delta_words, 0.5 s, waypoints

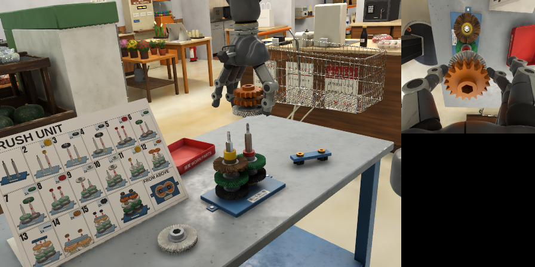R 104 264 897, 0 100 0, -66 -1 75, 84, tips 0 -57 176, 30 95 176, 0 51 178, -30 96 176. Base. Camera 1306, -3 35 94, 100 9 0

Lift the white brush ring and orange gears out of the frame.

R right 30 down 50 away 80 tipright 1 close 14t500510499i500499499m500483498r500500500 B501500500
